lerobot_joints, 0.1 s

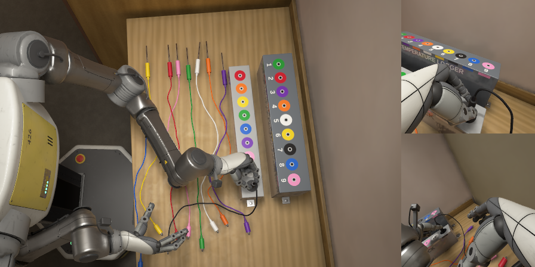R joints -29 9 -36 139 -28 -46 90, 408 -113 212, 54 67 -50, 78 -63 0, 104, tips 9 -10 133, 25 112 135, 7 113 135, -11 113 131. L joints 25 14 -52 93 -22 -71 127, 663 10 126, 49 -49 -71, -70 -72 1, 5, tips 16 -35 135, 17 -64 136, 7 -49 68, -11 -47 60. Torso joints 855. Base. Camera 512 -169 1460, -1 24 -97, 100 2 -1
{"right_j1.pos": -29.3, "right_j2.pos": 9.0, "right_j3.pos": -36.4, "right_j4.pos": 138.9, "right_j5.pos": -27.7, "right_j6.pos": -45.8, "right_j7.pos": 90.4, "right_grip.pos": 100, "right_thumb_x.pos": 8.8, "right_thumb_y.pos": -10.0, "right_thumb_z.pos": 133.1, "right_index_x.pos": 24.9, "right_index_y.pos": 112.3, "right_index_z.pos": 134.9, "right_middle_x.pos": 6.5, "right_middle_y.pos": 112.7, "right_middle_z.pos": 135.3, "right_ring_x.pos": -11.4, "right_ring_y.pos": 113.1, "right_ring_z.pos": 131.3, "left_j1.pos": 24.9, "left_j2.pos": 13.5, "left_j3.pos": -52.0, "left_j4.pos": 92.6, "left_j5.pos": -21.6, "left_j6.pos": -70.5, "left_j7.pos": 126.9, "left_grip.pos": 5, "left_thumb_x.pos": 16.0, "left_thumb_y.pos": -35.2, "left_thumb_z.pos": 134.7, "left_index_x.pos": 17.4, "left_index_y.pos": -64.0, "left_index_z.pos": 135.9, "left_middle_x.pos": 7.1, "left_middle_y.pos": -48.7, "left_middle_z.pos": 67.9, "left_ring_x.pos": -10.7, "left_ring_y.pos": -47.0, "left_ring_z.pos": 60.2, "t1.pos": 855.4, "forward.pos": 0.0, "left.pos": 0.0, "turn_left.pos": 0.0}

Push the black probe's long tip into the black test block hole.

{"right_j1.pos": -29.5, "right_j2.pos": 9.0, "right_j3.pos": -36.5, "right_j4.pos": 138.9, "right_j5.pos": -27.8, "right_j6.pos": -45.7, "right_j7.pos": 90.4, "right_grip.pos": 100, "right_thumb_x.pos": 8.8, "right_thumb_y.pos": -9.9, "right_thumb_z.pos": 133.1, "right_index_x.pos": 24.9, "right_index_y.pos": 112.2, "right_index_z.pos": 134.9, "right_middle_x.pos": 6.5, "right_middle_y.pos": 112.7, "right_middle_z.pos": 135.4, "right_ring_x.pos": -11.4, "right_ring_y.pos": 113.0, "right_ring_z.pos": 131.4, "left_j1.pos": 24.8, "left_j2.pos": 13.6, "left_j3.pos": -52.0, "left_j4.pos": 92.9, "left_j5.pos": -21.5, "left_j6.pos": -70.6, "left_j7.pos": 126.8, "left_grip.pos": 6, "left_thumb_x.pos": 16.0, "left_thumb_y.pos": -34.2, "left_thumb_z.pos": 133.7, "left_index_x.pos": 16.4, "left_index_y.pos": -67.0, "left_index_z.pos": 134.9, "left_middle_x.pos": 7.0, "left_middle_y.pos": -48.7, "left_middle_z.pos": 67.3, "left_ring_x.pos": -10.7, "left_ring_y.pos": -46.4, "left_ring_z.pos": 60.4, "t1.pos": 855.6, "forward.pos": -0.1, "left.pos": 0.0, "turn_left.pos": 0.0}
